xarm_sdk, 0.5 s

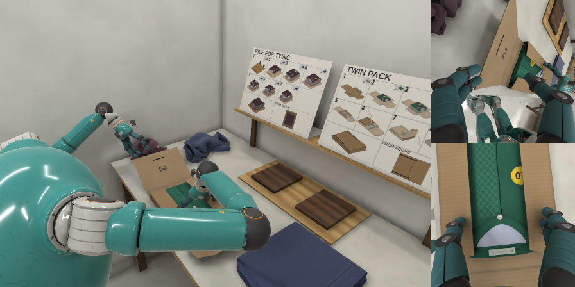R 472 -67 53, 15 45 -88, 97 -25 4, 126, tips 0 -75 145, 12 73 146, -12 73 147. L 474 298 145, 33 -54 -77, 14 -78 60, 75, tips 0 46 145, 12 -46 147, -12 -46 147. Base. Camera -79 -715 757, 63 62 -47, 70 -72 -1
right.set_servo_cartesian([472.4, -67.3, 53.4, 177.5, -28.0, 76.5])
right.set_gripper_position(850)
right.move_thumb(0.0, -75.3, 144.9)
right.move_index(11.5, 73.4, 146.1)
right.move_middle(-11.5, 73.0, 146.9)
left.set_servo_cartesian([474.1, 297.5, 144.5, 142.0, -10.6, 18.5])
left.set_gripper_position(507)
left.move_thumb(0.0, 46.4, 145.3)
left.move_index(11.5, -46.0, 146.6)
left.move_middle(-11.5, -45.8, 146.6)
base.move(0.0, 0.0, 0.0)

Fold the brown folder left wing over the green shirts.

right.set_servo_cartesian([472.2, -66.4, 51.8, 177.6, -28.1, 76.5])
right.set_gripper_position(848)
right.move_thumb(0.0, -72.7, 146.0)
right.move_index(11.5, 73.3, 146.1)
right.move_middle(-11.5, 69.9, 148.1)
left.set_servo_cartesian([483.8, 333.9, 71.8, 141.6, -10.9, 19.1])
left.set_gripper_position(506)
left.move_thumb(0.0, 46.8, 146.0)
left.move_index(11.5, -45.7, 146.6)
left.move_middle(-11.5, -45.2, 146.7)
